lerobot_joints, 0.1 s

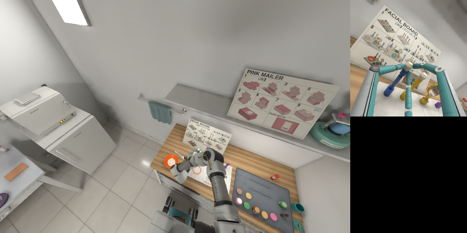R joints 88 -16 -142 93 -150 109 55, 585 -2 143, 95 -29 -11, -28 -96 9, 18, tips 0 -19 199, 15 8 199, -10 5 198. Torso joints 441. Base. Camera 55 27 1165, 62 24 -75, 36 -93 0
{"j1.pos": 87.9, "j2.pos": -15.9, "j3.pos": -142.4, "j4.pos": 93.1, "j5.pos": -150.4, "j6.pos": 108.7, "j7.pos": 54.6, "grip.pos": 10, "thumb_x.pos": 0.0, "thumb_y.pos": -18.9, "thumb_z.pos": 199.4, "index_x.pos": 15.2, "index_y.pos": 7.8, "index_z.pos": 198.6, "middle_x.pos": -9.6, "middle_y.pos": 4.9, "middle_z.pos": 198.3, "t1.pos": 441.1, "forward.pos": 0.0, "left.pos": 0.0, "turn_left.pos": 0.0}

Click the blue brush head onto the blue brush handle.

{"j1.pos": 87.0, "j2.pos": -16.0, "j3.pos": -142.9, "j4.pos": 92.0, "j5.pos": -150.9, "j6.pos": 108.3, "j7.pos": 54.6, "grip.pos": 2, "thumb_x.pos": 0.0, "thumb_y.pos": -6.2, "thumb_z.pos": 196.0, "index_x.pos": 7.2, "index_y.pos": -2.0, "index_z.pos": 194.9, "middle_x.pos": -5.7, "middle_y.pos": -2.6, "middle_z.pos": 196.1, "t1.pos": 441.1, "forward.pos": 0.0, "left.pos": 0.1, "turn_left.pos": 0.0}
